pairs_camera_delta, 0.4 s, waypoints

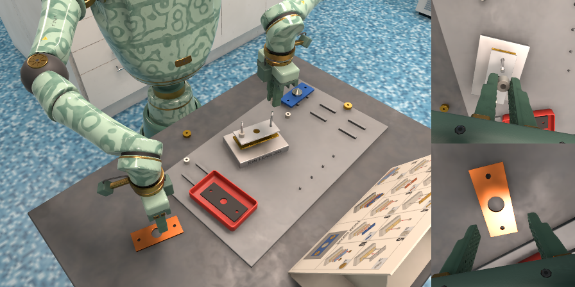R -131 161 832, 3 66 75, -41 -68 61, 62. L 147 -113 928, 4 67 74, 41 67 -62, 15. Base. Camera 1668, -2 -67 -74

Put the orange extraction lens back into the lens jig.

R: position x=-9 y=+14 z=-1 rotation rx=-0.3 ry=+0.0 rz=+0.1 | L: position x=+0 y=+0 z=+1 grip=-3 | base forward=+0 left=+0 turn_left=+0.0
